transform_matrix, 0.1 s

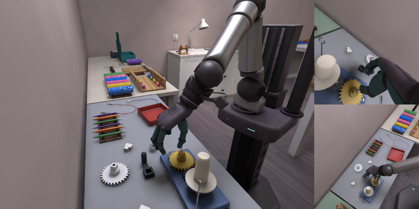R 580 45 92, 1 0 -100, 96 -29 0, 41, tips 15 19 125, 24 74 126, 6 75 126, -10 40 66, -22 39 60. Camera 858 360 435, -53 -73 -43, -81 59 -1
matrix: 0.289 0.957 0.006 0.580 0.957 -0.290 0.004 0.045 0.005 0.004 -1.000 0.092; gripper: 0.041; thumb: 0.015 0.019 0.125; index: 0.024 0.074 0.126; middle: 0.006 0.075 0.126; ring: -0.010 0.040 0.066; little: -0.022 0.039 0.060

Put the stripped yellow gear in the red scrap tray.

matrix: 0.289 0.957 -0.001 0.547 0.957 -0.289 0.004 0.056 0.003 -0.002 -1.000 0.075; index: 0.024 0.075 0.126
